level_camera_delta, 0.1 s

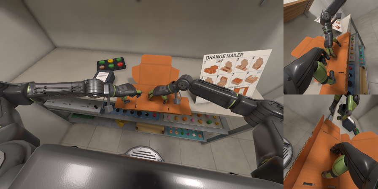R 104 530 341, 0 100 2, -95 -1 30, 80, tips 16 -1 124, 21 94 125, 4 94 125, -13 95 122, -28 96 107. L -45 455 299, 24 96 13, -87 27 -41, 25, tips 14 -19 107, 17 -74 108, 6 -43 74, -10 -40 66, -22 -39 60. Base. Head 8 54. Camera 1407, 0 80 59, 100 0 0

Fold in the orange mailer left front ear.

R502516496498499499485t499508501i500497500m500499501r500500500l500500500 L456493476493513516499t502499500i500501500m500500501r500500500l501500499 B500500500
